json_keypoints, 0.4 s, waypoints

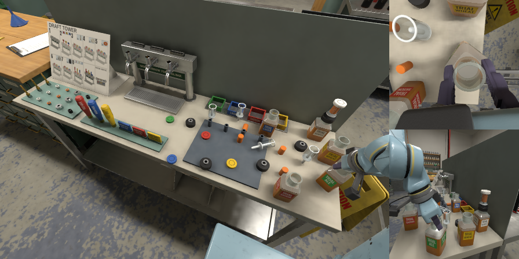R 470 -89 934, 36 8 -93, 20 -98 0, 36. Base. Camera 10 216 1472, 59 26 -77, 41 -91 0
{"arm": {"points": [426.1, -98.3, 1045.3, 464.0, -61.6, 933.9, 475.0, -116.9, 933.7]}, "base": [0.0, 0.0, 0.000]}

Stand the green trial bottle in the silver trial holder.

{"arm": {"points": [441.7, -64.5, 1170.5, 477.1, -29.3, 1059.1, 490.5, -71.7, 1058.9]}, "base": [0.0, -0.3, 0.000]}
